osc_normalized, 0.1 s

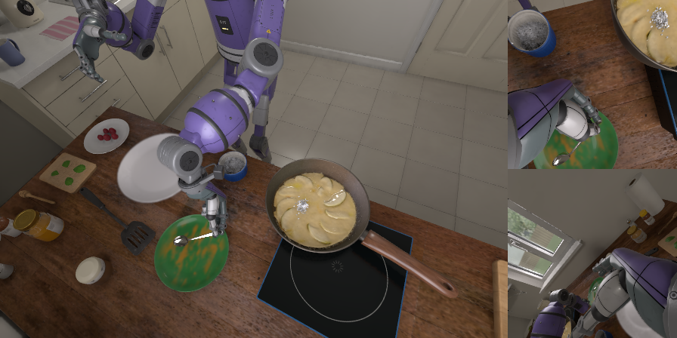R 461 -68 1195, 16 98 -12, 95 -18 -26, 96, tips 15 -12 123, 21 106 124, 4 106 125, -13 107 122. L 680 323 938, 70 37 -61, 63 9 77, 0, tips 15 -40 124, 24 -53 124, 6 -51 126, -10 -43 56. Camera 777 532 1508, -44 -31 -85, -45 89 -9

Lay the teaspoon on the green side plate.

[0.000, 0.000, 0.000, 0.000, 0.000, 0.000, -1.00, 0.000, 0.000, 0.000, 0.000, 0.000, 0.000, 0.000, 0.000, 0.000, 0.000, 0.000, 0.000, 0.002, -0.008, -0.003, 0.000, 0.000, 0.000, 1.00, 0.000, 0.000, 0.000, 0.000, 0.000, 0.000, 0.000, 0.000, 0.000, 0.000, 0.000, 0.000]
